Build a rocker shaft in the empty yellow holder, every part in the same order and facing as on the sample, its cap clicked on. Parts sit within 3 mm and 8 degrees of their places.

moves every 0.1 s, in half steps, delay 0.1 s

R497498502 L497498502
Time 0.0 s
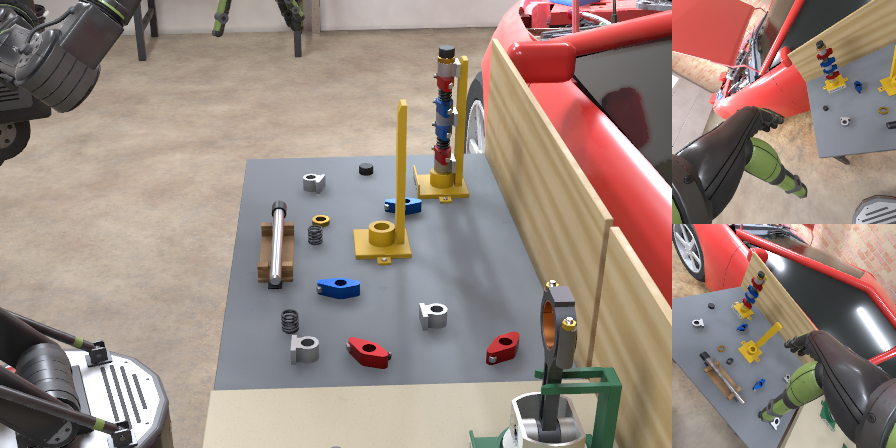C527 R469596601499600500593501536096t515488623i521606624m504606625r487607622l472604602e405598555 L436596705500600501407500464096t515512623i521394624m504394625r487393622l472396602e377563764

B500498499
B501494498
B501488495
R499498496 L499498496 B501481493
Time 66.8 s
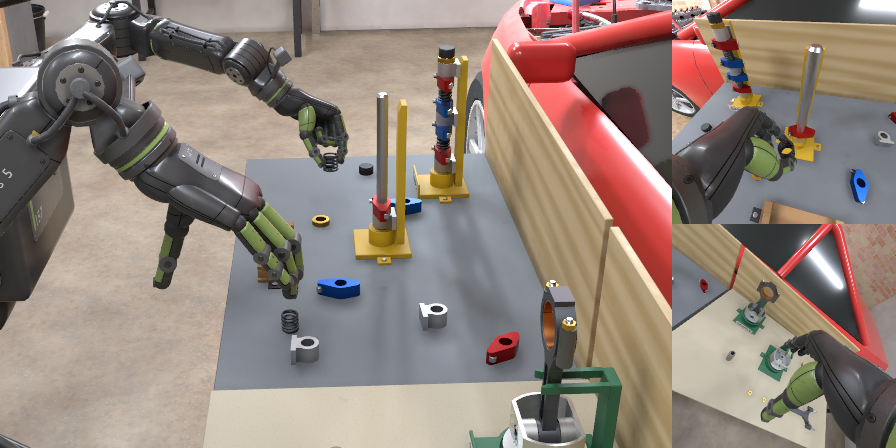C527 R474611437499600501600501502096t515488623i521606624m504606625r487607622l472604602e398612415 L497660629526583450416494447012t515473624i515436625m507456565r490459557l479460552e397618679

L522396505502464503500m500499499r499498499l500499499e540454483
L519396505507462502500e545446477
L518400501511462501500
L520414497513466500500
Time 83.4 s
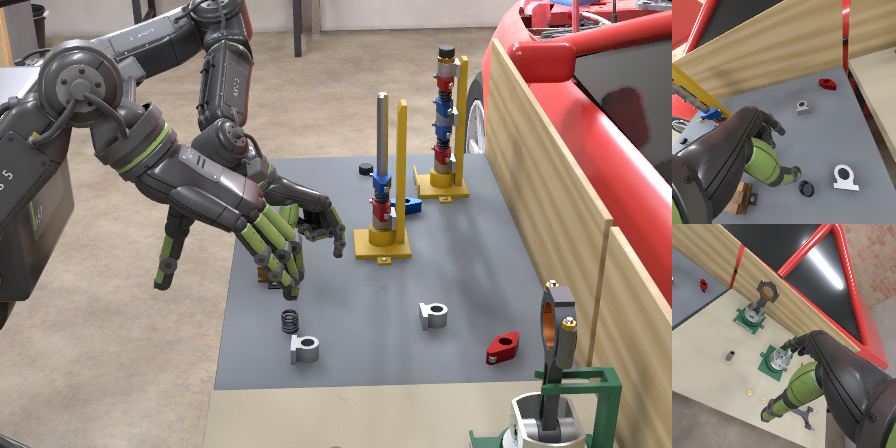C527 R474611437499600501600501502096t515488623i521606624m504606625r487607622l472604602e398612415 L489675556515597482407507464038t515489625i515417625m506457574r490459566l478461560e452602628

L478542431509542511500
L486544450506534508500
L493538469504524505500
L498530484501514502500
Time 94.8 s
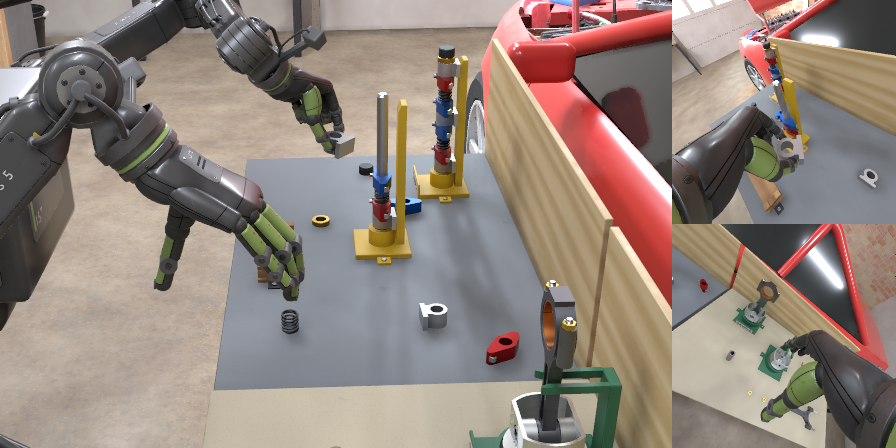C527 R474611437499600501600501502096t515488623i521606624m504606625r487607622l472604602e398612415 L498638595539591488466502406016t515475624i515434625m507456563r490458556l478459551e439594646

L514458566500450490500e479446481
L517462566498450491500e485458478
L519464562497452493500e493468478
L518468552498458494500e498474476
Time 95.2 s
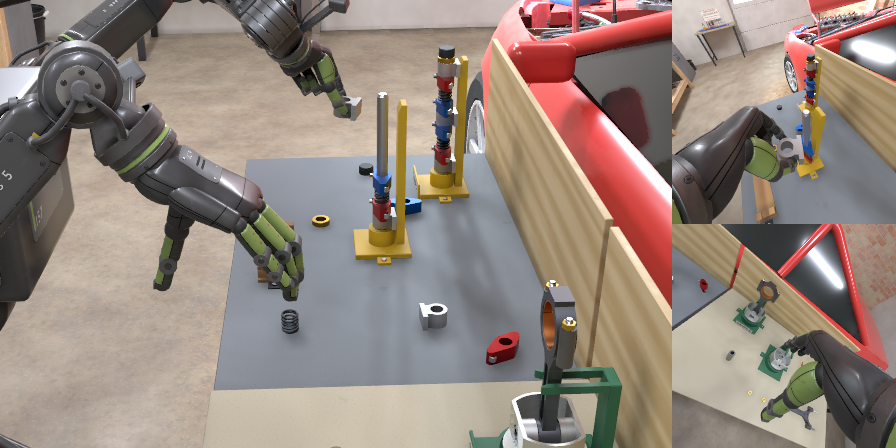C527 R474611437499600501600501502096t515488623i521606624m504606625r487607622l472604602e398612415 L502629610547588504503503400016t515475624i515434625m507456563r490458556l478459551e435582643

L518474542499466496500e504484476
L512482528498476497500
L508490517499486498500
L502496509502494499500
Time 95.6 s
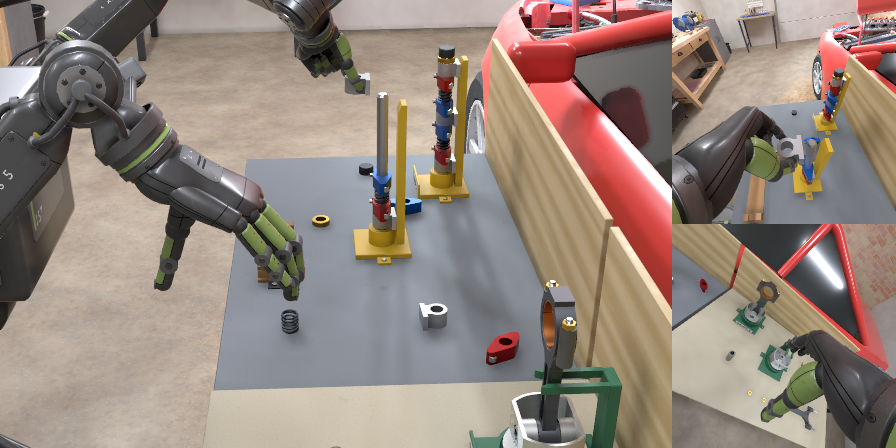C527 R474611437499600501600501502096t515488623i521606624m504606625r487607622l472604602e398612415 L506624619548587515529500404016t515475624i515434625m507456563r490458556l478459551e435578638

L499498506502498499500
L498498501
L498498501
hold
hold
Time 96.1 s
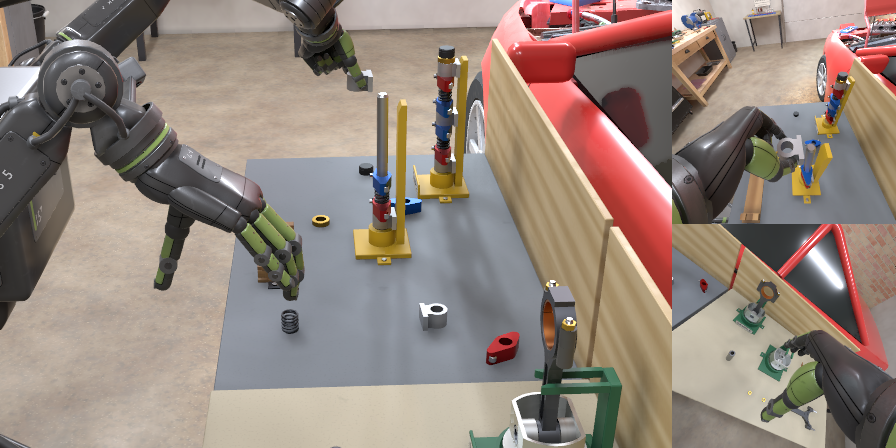C527 R474611437499600501600501502096t515488623i521606624m504606625r487607622l472604602e398612415 L507623620548586517532501405016t515475624i515434625m507456563r490458556l478459551e436579638

L511500507
L524500514500502497500
L539502520500506497500
L546504522502506496500
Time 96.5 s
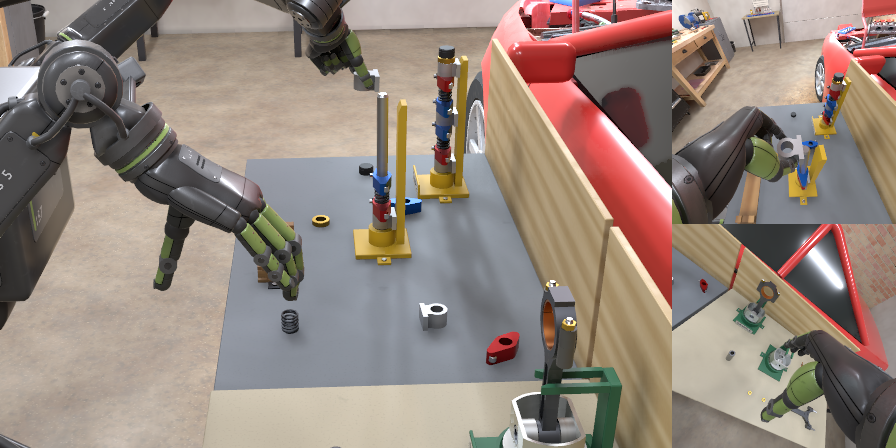C527 R474611437499600501600501502096t515488623i521606624m504606625r487607622l472604602e398612415 L511623621549586516531501405016t515475624i515434625m507456563r490458556l478459551e437579637

L535512518
L519518511500502497500
L507520505
L500522503e503504500
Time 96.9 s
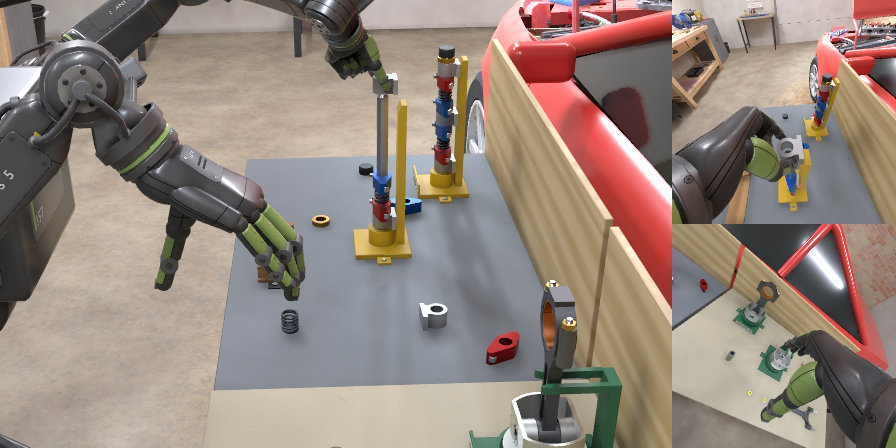C527 R474611437499600501600501502096t515488623i521606624m504606625r487607622l472604602e398612415 L518627624550585516528501404016t515475624i515434625m507456563r490458556l478459551e439582637

L497528502
L496536501
L497560502
L498582504
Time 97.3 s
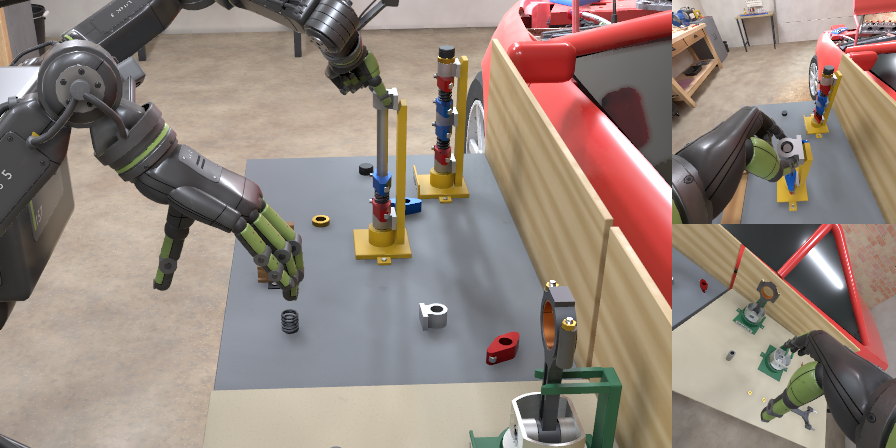C527 R474611437499600501600501502096t515488623i521606624m504606625r487607622l472604602e398612415 L518634624551585515528501404016t515475624i515434625m507456563r490458556l478459551e440584637

L498592504e518536501
L498592501e519534498
L497582500e520544502
L496568501e518548506
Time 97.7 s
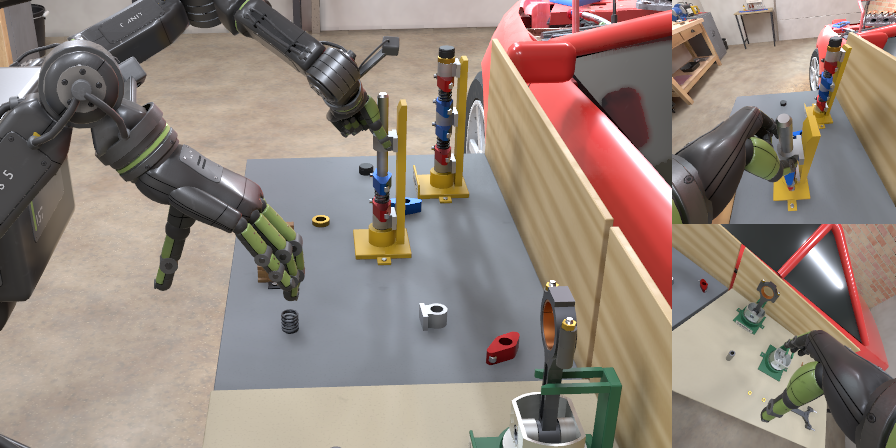C527 R474611437499600501600501502096t515488623i521606624m504606625r487607622l472604602e398612415 L518654624550585516528501404016t515475624i515434625m507456563r490458556l478459551e444592638

L495548504e511538507
L498528504500500500500t502487497i502513497m500499500r500499499l500499500
L497514502t501495499i501504499r500499500
L498508501t500501500i500499500m500501500r500501500l500501500
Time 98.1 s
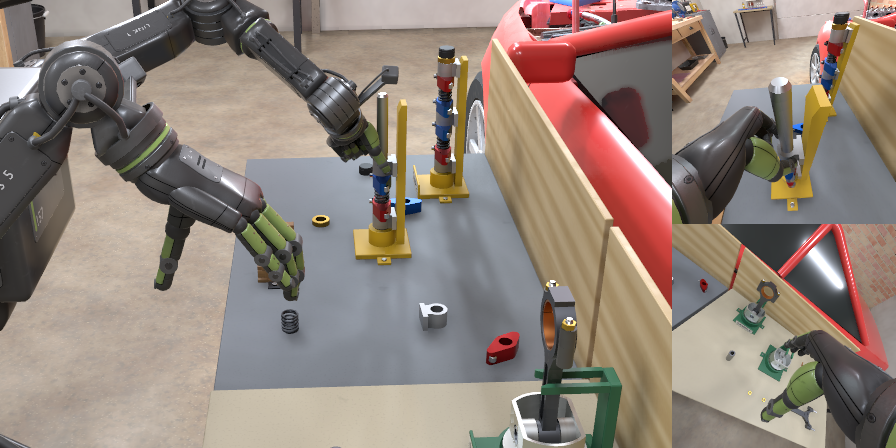C527 R474611437499600501600501502096t515488623i521606624m504606625r487607622l472604602e398612415 L518664625550585516528501404016t516475624i515434626m507455563r490457556l478459551e447600639

Lt500503500i500497500m500501500r500501500l500501500
Lt500505500i500495500
Lt499508500i500491500m500500505r500501504l500500503
Lt499505500i500493500m500501507l501501503
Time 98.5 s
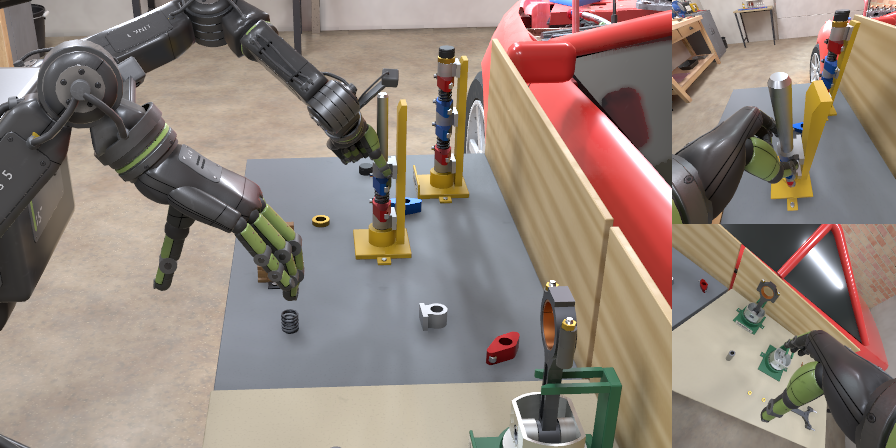C527 R474611437499600501600501502096t515488623i521606624m504606625r487607622l472604602e398612415 L518665624550585516528501404022t516479624i515430626m507456563r490458556l478459551e447601639

Lt500502500m500501507r500501507l501501506
L496496501t500499500m499500506l501500504
L486488498m499499504r500500504l500500503
L473480496500502500500m500499503l500500502
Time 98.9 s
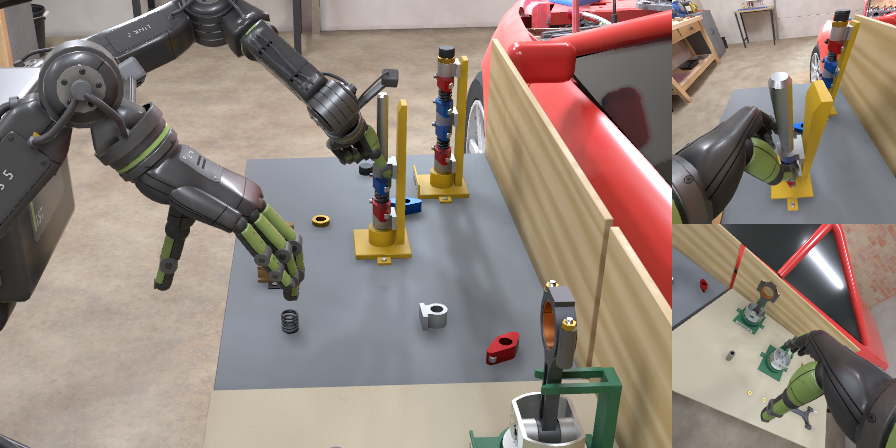C527 R474611437499600501600501502096t515488623i521606624m504606625r487607622l472604602e398612415 L518664624550585516528501404028t515483625i515424626m506457572r490460563l478460557e447601639

L465472495498510501500r500500502
L462470494495520504500t500506500i500495500m500500501
L465468505492532509500t500517500i500483500l501500501
L473468514490542516500t500521500i500479500
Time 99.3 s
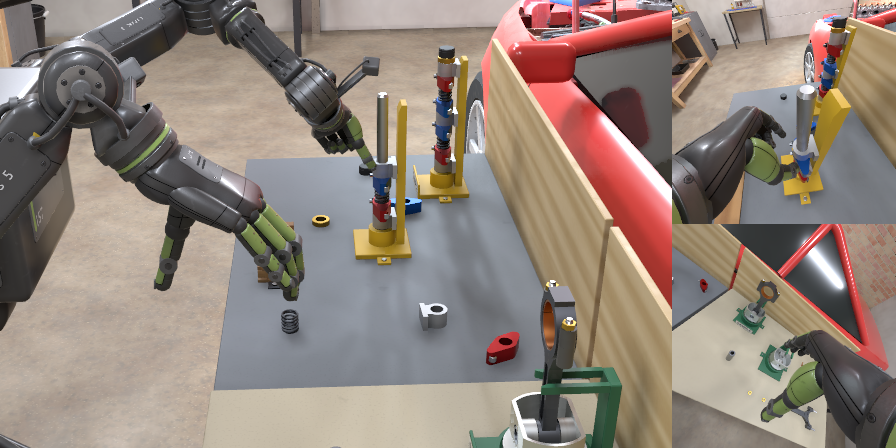C527 R474611437499600501600501502096t515488623i521606624m504606625r487607622l472604602e398612415 L511659623550586509518500402032t515485625i515421626m506456574r490460565l478460558e442597644

L483474524487546518500e440490563
L493482529484548518500e441500560
L500490536485548517500e443510556
L507496541486550514500
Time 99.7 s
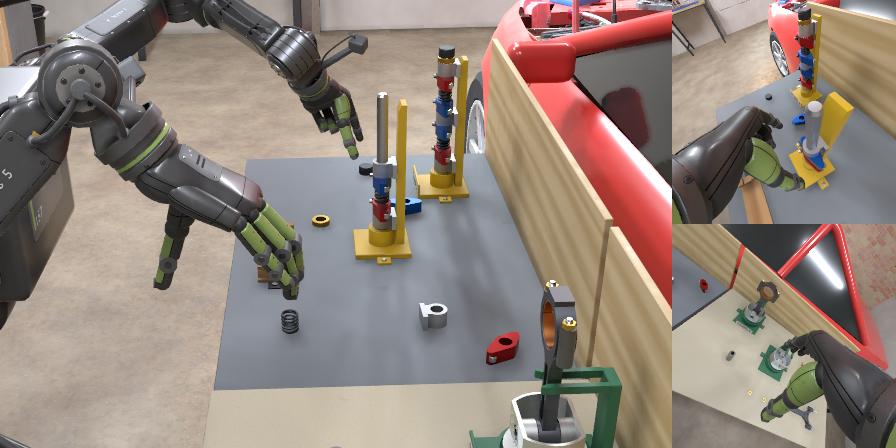C527 R474611437499600501600501502096t515488623i521606624m504606625r487607622l472604602e398612415 L507655627536592484484490402060t515504625i515402626m506457574r490460566l479460559e430595657

L512504544487550513500
L515510547490552510500
L520518548493552508500
L523524548495554504500
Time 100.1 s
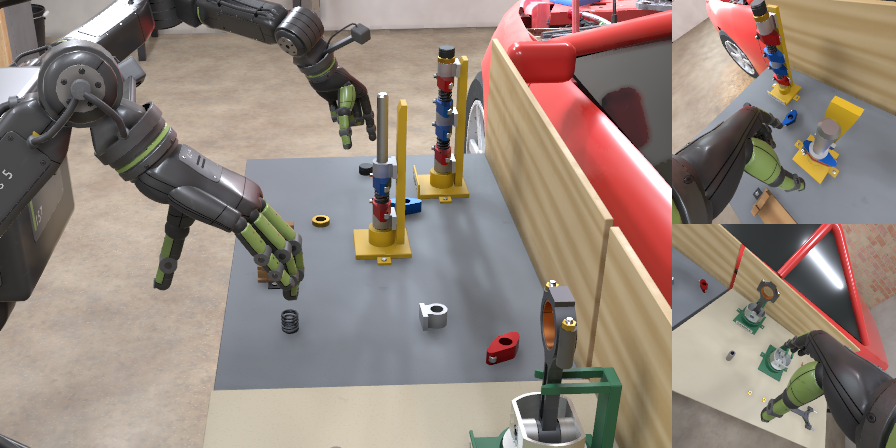C527 R474611437499600501600501502096t515488623i521606624m504606625r487607622l472604602e398612415 L510656635518592466450479416060t515504625i515402626m506457574r490460566l479460559e421601667

L526530546502554499500
L526534546505554496500
L528538544508552494500e508522501
L528542544511552491500
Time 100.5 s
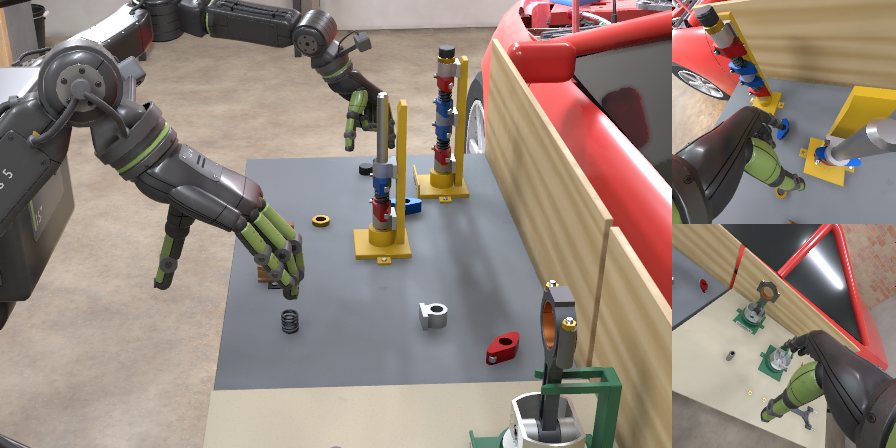C527 R474611437499600501600501502096t515488623i521606624m504606625r487607622l472604602e398612415 L515663645504592462422479441060t515504625i515402626m506457574r490460566l479460559e419608670

L527548540515552490500
L527554537518550488500
L530558535520548487500
L529560533520546487500
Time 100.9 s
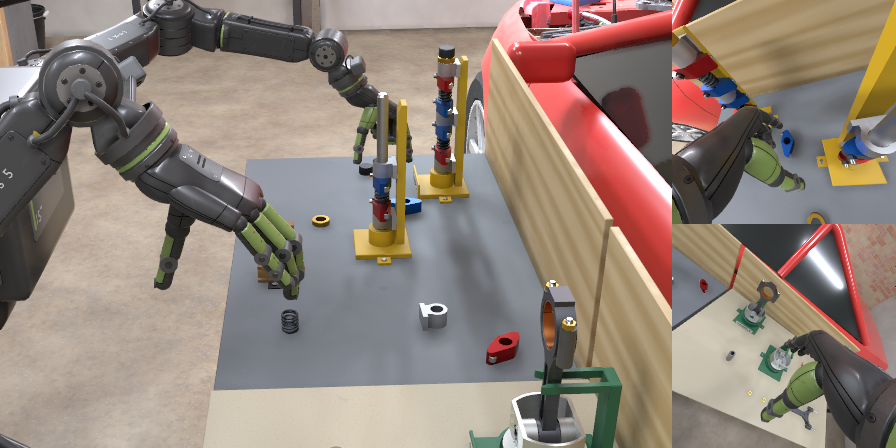C527 R474611437499600501600501502096t515488623i521606624m504606625r487607622l472604602e398612415 L522674654498596473404490473060t515504625i515402626m506457574r490460566l479460559e423614669

L524560530518540488500
L520554522515534490500
L515540516511524494500
L509526508506514498500
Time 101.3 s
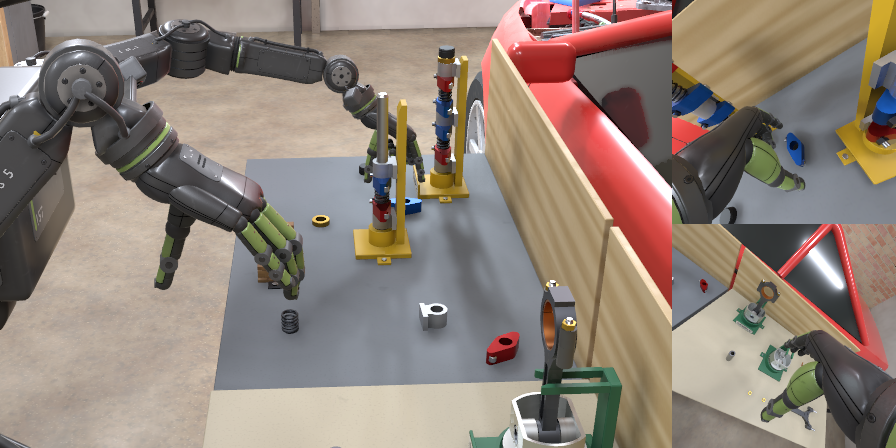C527 R474611437499600501600501502096t515488623i521606624m504606625r487607622l472604602e398612415 L528687660499599485400499500060t515504625i515402626m506457574r490460566l479460559e429624665

L502510503
hold
hold
L498498501
hold
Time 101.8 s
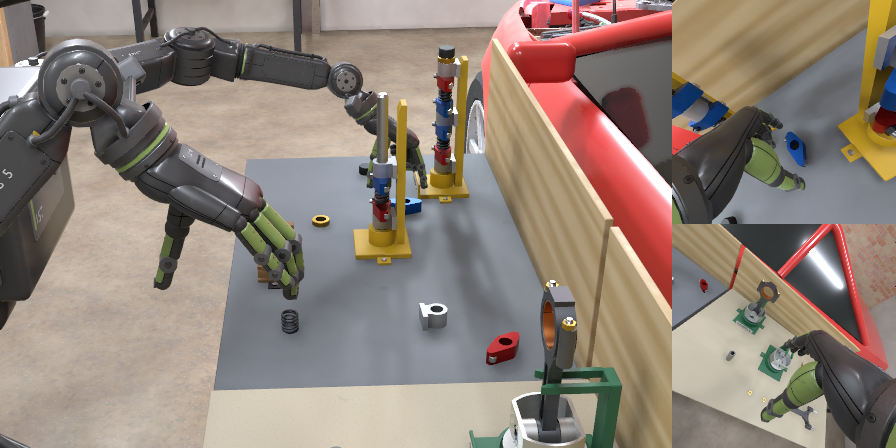C527 R474611437499600501600501502096t515488623i521606624m504606625r487607622l472604602e398612415 L529690661499599487400500504060t515504625i515402626m506457574r490460566l479460559e431626663

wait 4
L497498500
hold
L499496498
L499496498
hold
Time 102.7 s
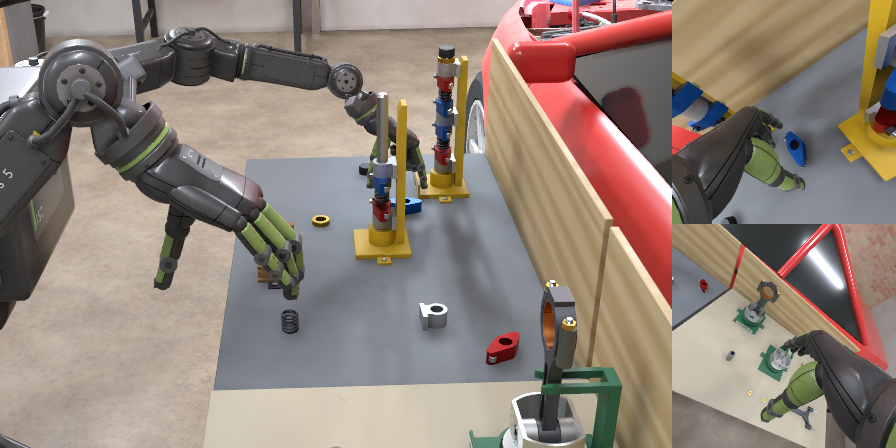C527 R474611437499600501600501502096t515488623i521606624m504606625r487607622l472604602e398612415 L529690661499599486400500503060t515504625i515402626m506457574r490460566l479460559e431627663

L500504500
L506514498499502498500
L511526494t500496500i500504500
L512538496
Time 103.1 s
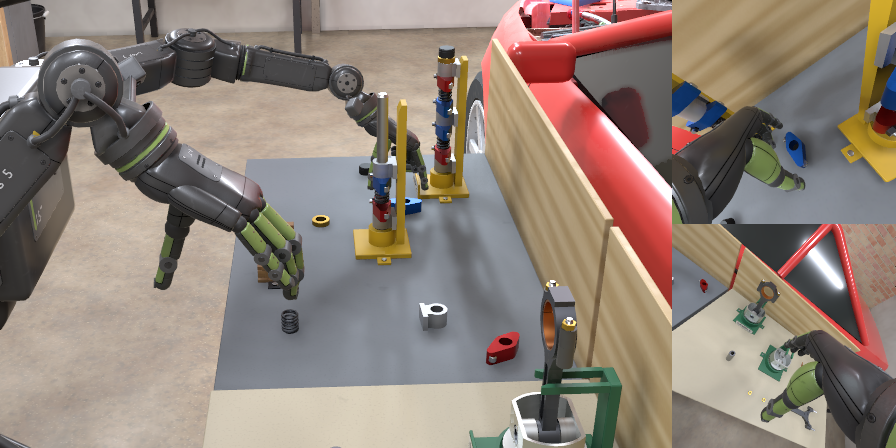C527 R474611437499600501600501502096t515488623i521606624m504606625r487607622l472604602e398612415 L529691660499599486400500504060t515504625i515402626m506457574r490460566l479460559e432628662

L509538498t500496500i500504500
L504530499t500496500i500503500
L500518500t500496500i500504500
Lt500496500
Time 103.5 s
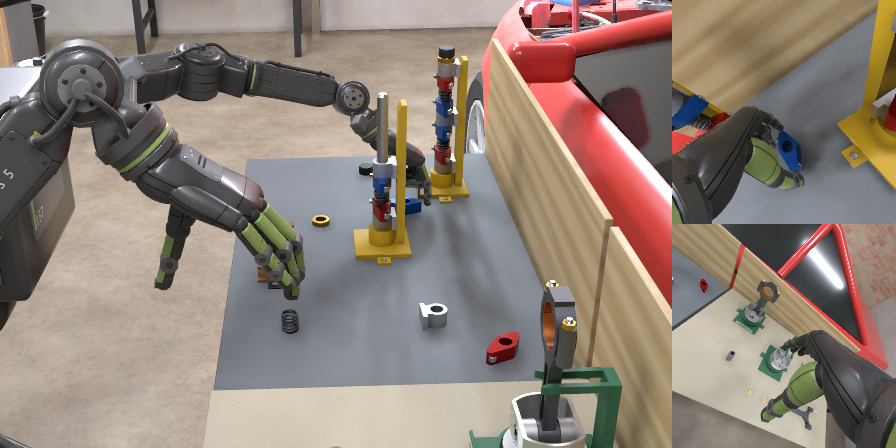C527 R474611437499600501600501502096t515488623i521606624m504606625r487607622l472604602e398612415 L532699659499599486400500504053t515499625i515407626m506457574r490460566l479460559e435633659

Lt500496500i500503500
Lt500496500i500503500
Lt500496500i500503500
Lt500499500i500499500
Lt500493500i500506500m500500499r500500499
Lt501487500i501513500m500500497r500500497l500500497
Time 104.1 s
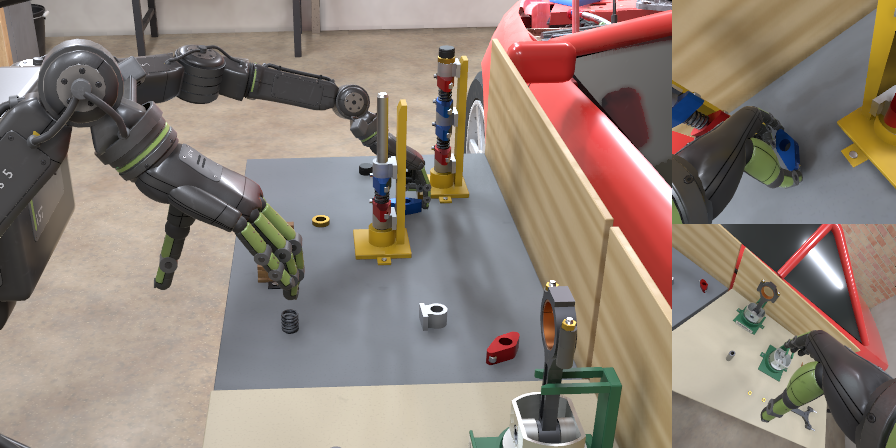C527 R474611437499600501600501502096t515488623i521606624m504606625r487607622l472604602e398612415 L532700659499599486400500504047t515495625i515410626m506457574r490460566l479460559e435633659

Lt501483500i501518500
Lm500500497r500500497
Lt500482499i501518499m500500497r500500497l501500498
Lm500500497l501499498
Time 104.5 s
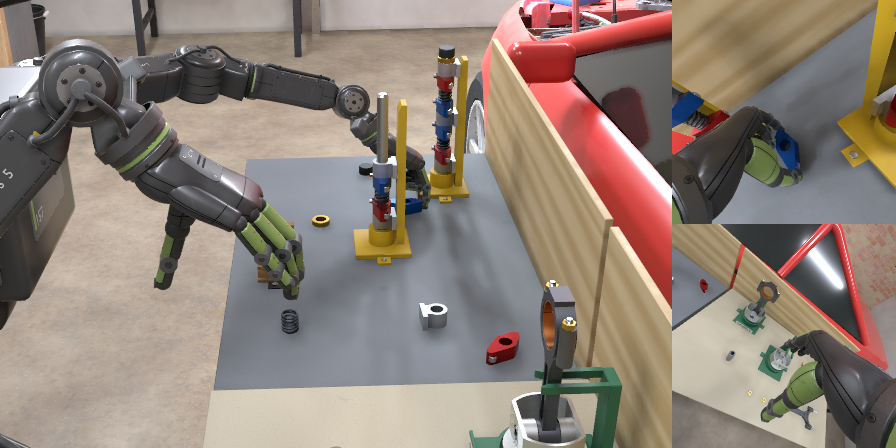C527 R474611437499600501600501502096t515488623i521606624m504606625r487607622l472604602e398612415 L532700659499599486400500504044t515493625i515412626m506456571r490460563l479460556e435633659

Lm500500497r500500497l500499498
Lm500500497r500500497l500500498
L498490501
L497476500m500500497r499499498l500499498e501478504
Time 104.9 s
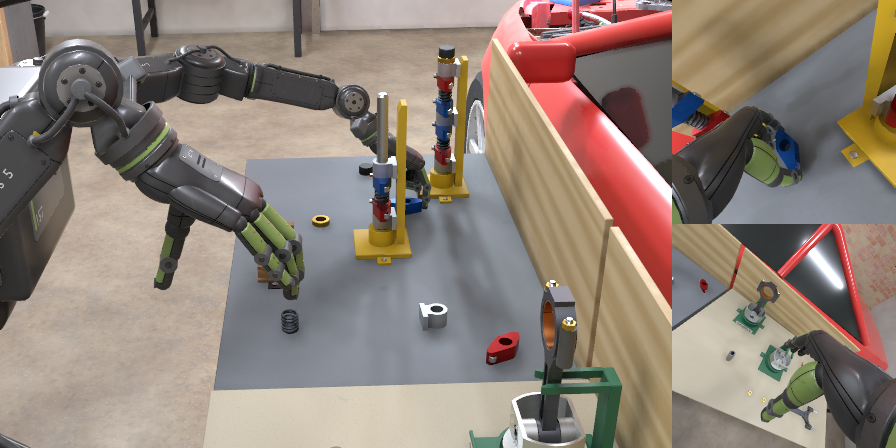C527 R474611437499600501600501502096t515488623i521606624m504606625r487607622l472604602e398612415 L531700659499599486400500504044t515493625i515412626m506456567r491460559l479460554e435633659

L481462502502496503500e483462521
L451456506503490507500e458452544
L420464515502486509500m500499498r500499499l500499499e429452559
Re497498500 L399478522502482509500e414458559
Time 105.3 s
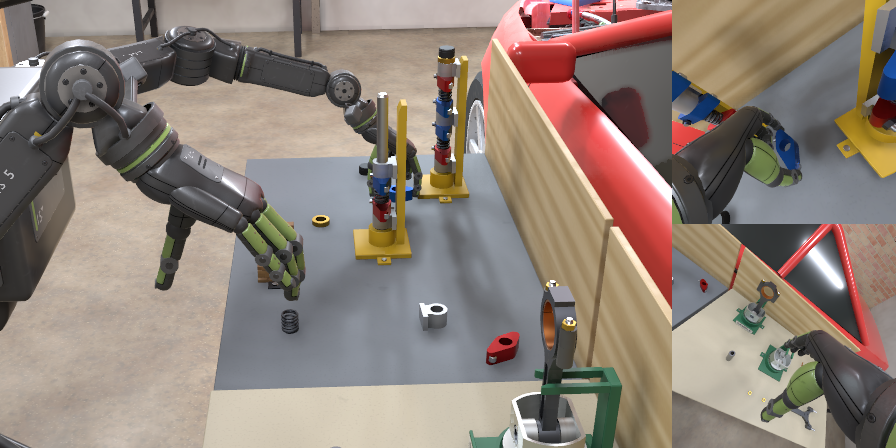C527 R474611437499600501600501502096t515488623i521606624m504606625r487607622l472604602e398612415 L525693660497599488400497500044t515493625i515412626m506456564r490459557l478459552e431626664

L392488522502476506500
L388492520502472503500r500499499l500500499
L388492520502468499500
L388494520499464496500
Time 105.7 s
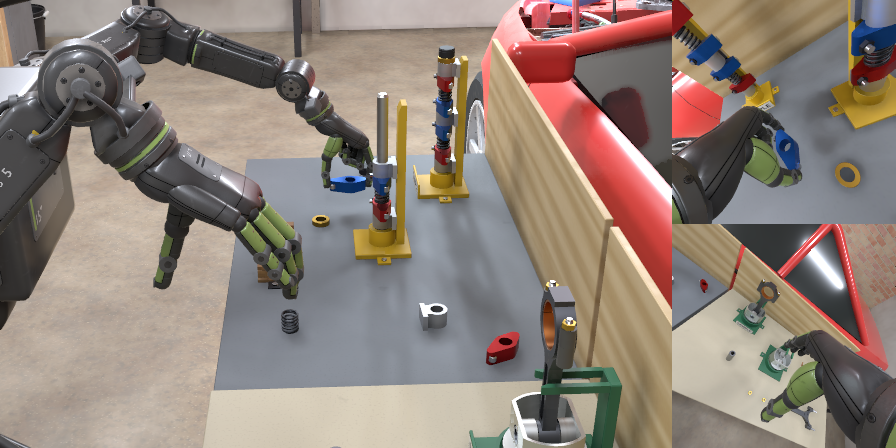C527 R474611437499600501600501502096t515488623i521606624m504606625r487607622l472604602e397612415 L502691665496599489402494481045t515493625i515412626m506455563r490458556l478458551e409620676

L391500518499460493500
L402508512499460493500
L421520504499466493500
L447530494499476496500
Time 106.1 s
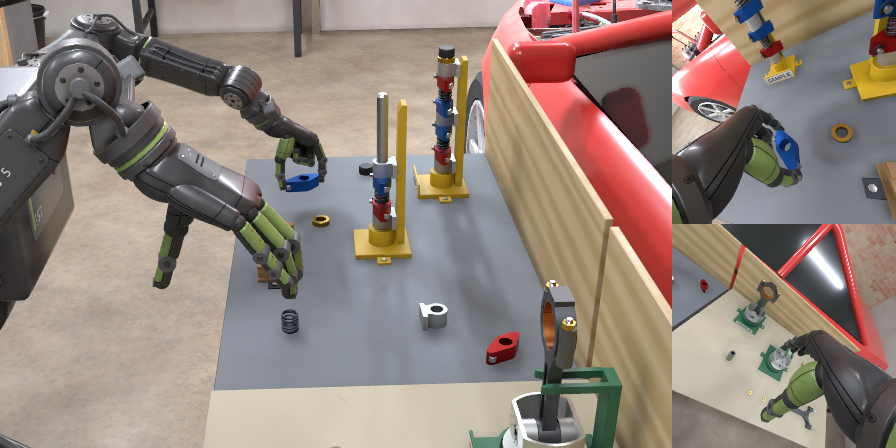C527 R473611437499600501600501502096t515488623i521606624m504606625r487607622l472604602e398612415 L480692669505599488411499454045t515493625i515412626m506455563r490458556l478458551e385624681

L470532491499486498500
L489528496500494500500
L499520498t501491500i501509500
L500512500t501500500i500501500
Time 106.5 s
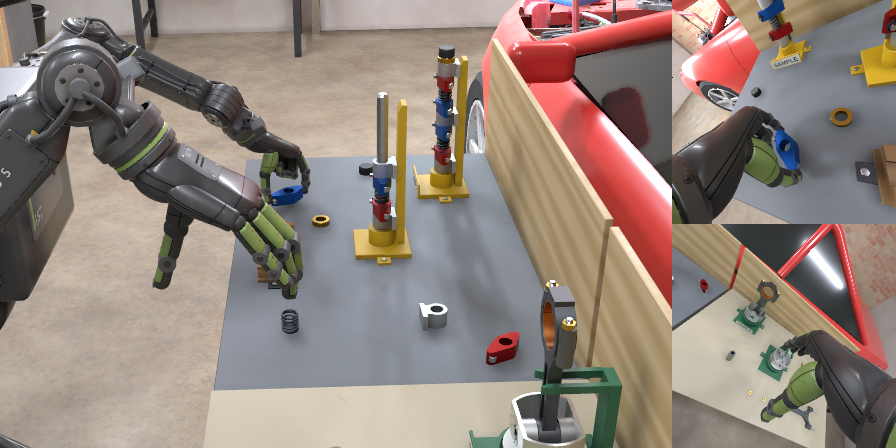C527 R473611437499600501600501502096t515488623i521606624m504606625r487607622l472604602e397612415 L474699667508599488416501446045t515493625i515412626m506455563r490458556l478458551e379626681

L500506500t500502500i500498500
Lt500504500i500496500
Lt499506500i500494500m500501503r500501502l500501501
Lm500501506r500503503l501503503
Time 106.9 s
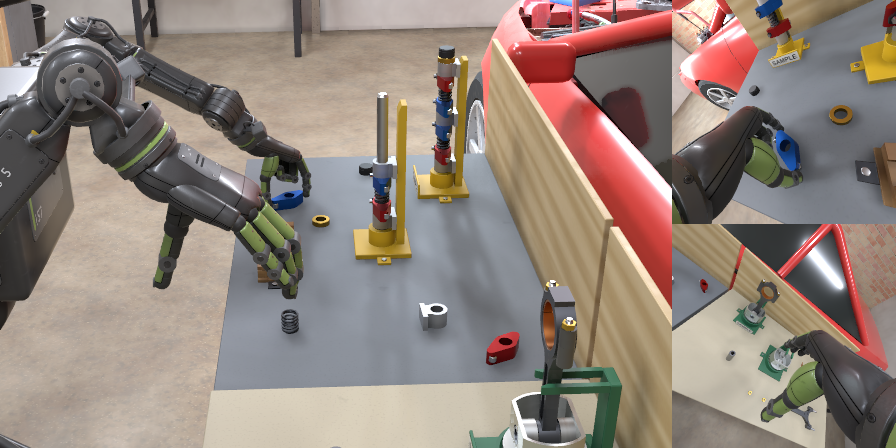C527 R473611437499600501600501502096t515488623i521606624m504606625r487607622l472604602e397612415 L474700667508599488416500446050t515497625i515409626m506455563r490458556l478458551e380626681

Lr500502506l500501504
Lt500501500m500500506l500501503
Lm500500506r500500503l501501506
L501498502r500500502
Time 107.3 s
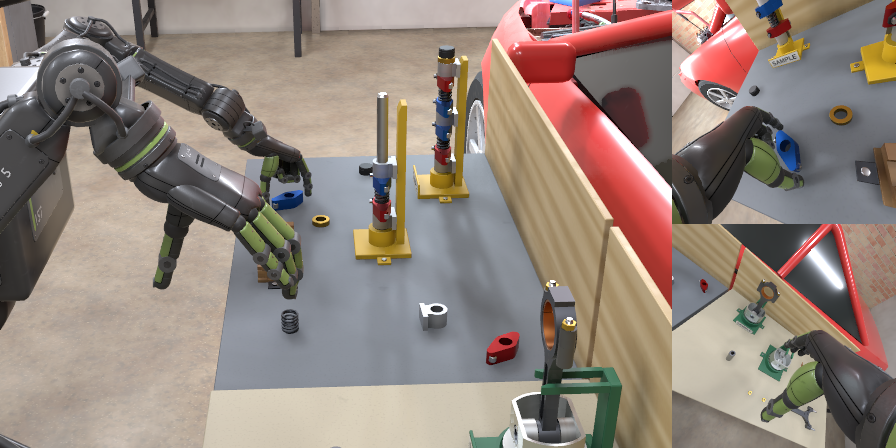C527 R473611437499600501600501502096t515488623i521606624m504606625r487607622l472604602e397612415 L474700667508599488416500446055t515501625i515405625m506457570r490460562l478460555e380626681

Lm500500503r500500502
Lr500500502
Lr500500502
L500500500r500500502
L500498500
L500486500
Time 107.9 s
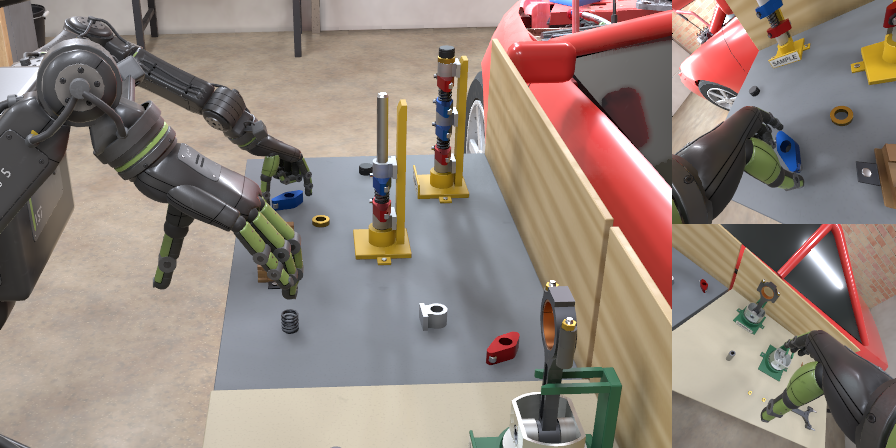C527 R473611437499600501600501502096t515488623i521606624m504606625r487607622l472604602e397612415 L474700668508599488416500446055t515501625i515405625m506457574r490460565l479461559e380626681

L500470500t500503500i500497500
L497454500496500498500
L496446501491500495500
L490456503478500489500
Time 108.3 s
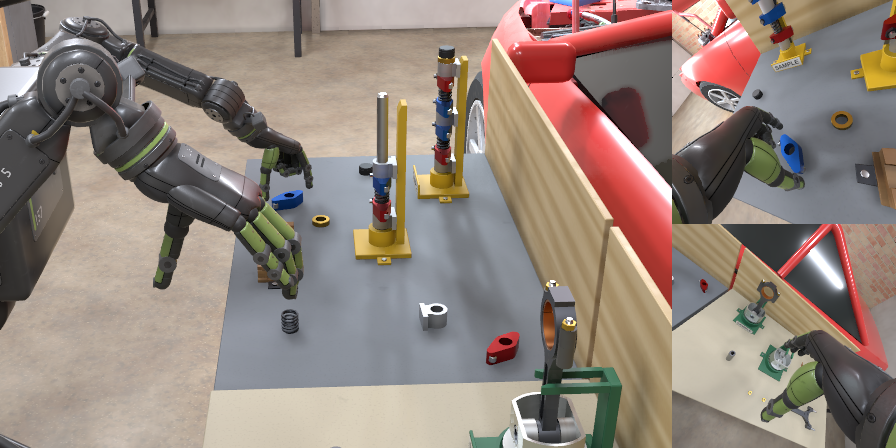C527 R474611437499600501600501502096t515488623i521606624m504606625r487607622l472604602e397612415 L474694667508599487416500446059t515503625i515403625m506457574r490460566l479461559e378626681

L487472506468500482500e438518493
L485490507465500479500e444522491
L488504507470500478500
L492514506479500483500
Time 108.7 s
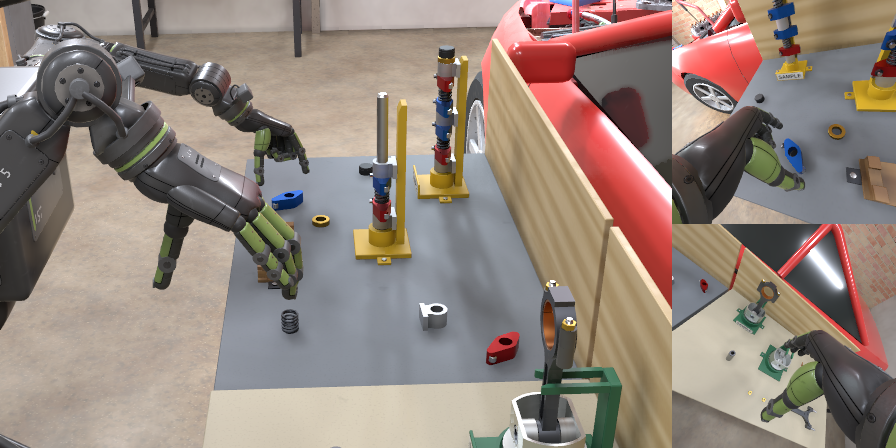C527 R473611437500600501600500502096t515488623i521606624m504606625r487607622l472604602e397612415 L472688668519593468416499446060t515504625i515402625m506457574r490460566l479461559e367629680

L498516504488500492500
L500510500495500497500
hold
hold
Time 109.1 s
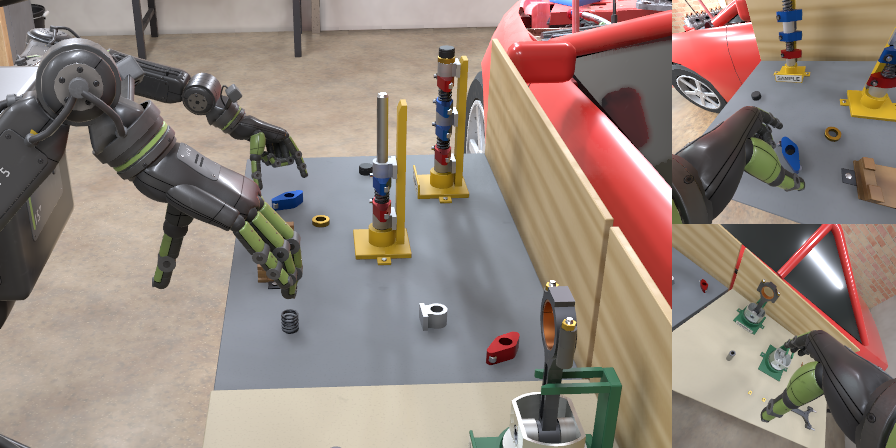C527 R473611437500600501600500502096t515488623i521606624m504606625r487607622l472604602e397612415 L472690668527587458416501447060t515504625i515402625m506457574r490460566l479461559e363630679

hold
L504510499500496500500
L510524500500494500500t500496500i500505500
L513536500500494500500
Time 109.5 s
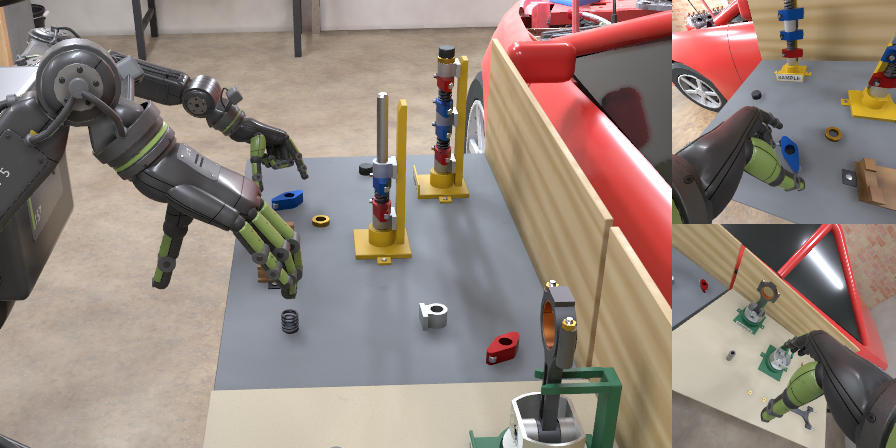C527 R473611437500600501600500502096t515488623i521606624m504606625r487607622l472604602e397612415 L472692668528587459417501445060t515504625i515402625m506457574r490460566l479461559e364630679

L513542500500494500500i500504500e533488507
L507538499t500497500i500504500e529490505
L502530499500498500500t500497500i500504500e521492504
L500514500i500504500
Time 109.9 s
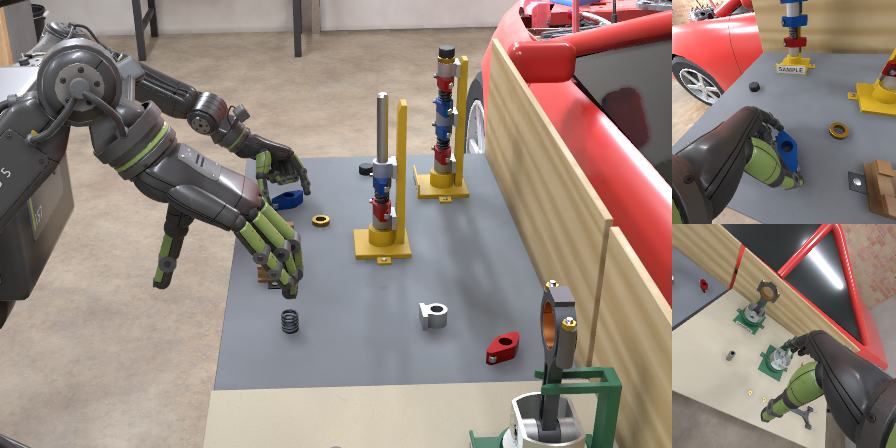C527 R473611437499600501600501502096t515488623i521606624m504606625r487607622l472604602e397612415 L474700668529587460418500442052t515499625i515409626m506457574r490460566l479461559e370628680

Lt500497500i500504500
Li500504500
Lt500497500i500504500
Lt500498500i500503500
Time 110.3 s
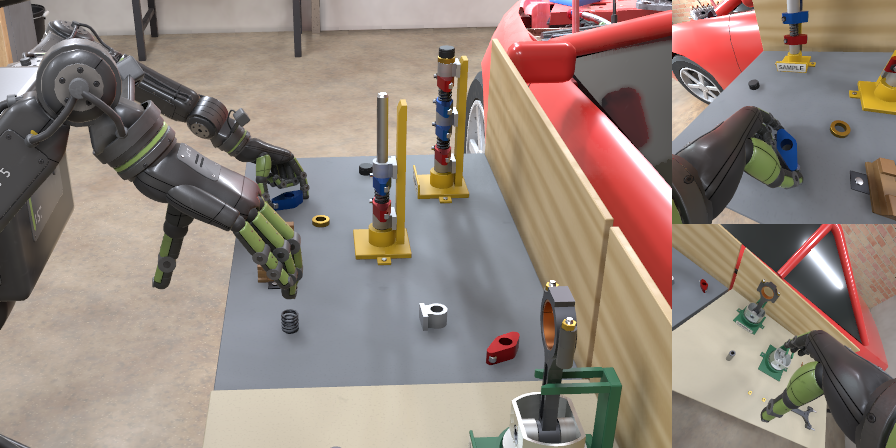C527 R473611437500600501600500502096t515488623i521606624m504606625r487607622l472604602e397612415 L474701668529587460418500442048t515497625i515413625m506457574r490460566l479461559e371627681

Lt500491500i500509500m500500498r500499498l500499498
L500496500t500484500i501515500m500500497r500500497l500500497
L500484500t500483500i501517499m500500497l501500497
L500466497500496500500t501481500i502518499m500500497r500500497l501500497
L504444486500488500500t501482499m500500497r500500497
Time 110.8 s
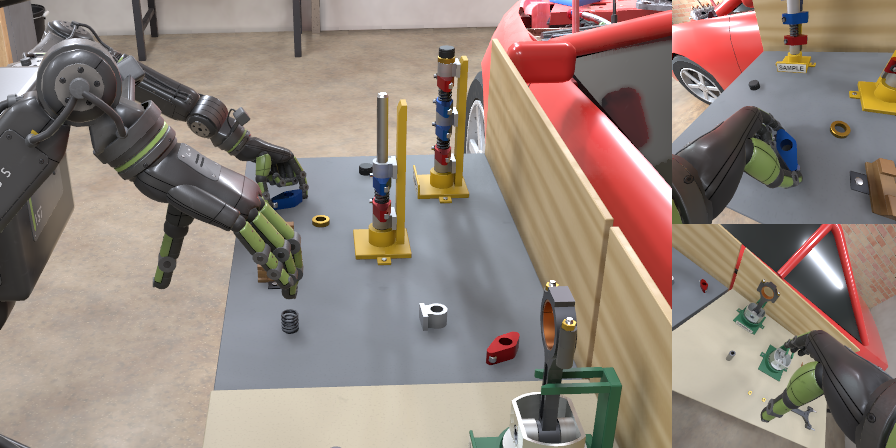C527 R473611437499600501600501502096t515488623i521606624m504606625r487607622l472604602e397612415 L474700668529587460419500442045t515496625i515415626m506457571r490460563l479461557e371627681

L508424475497480500500m500500497l500500498
L516410459496472498500m500500497r500500497l500500498
L522408447496468498500
L527408440496466498500m500500497r500499497l500499498
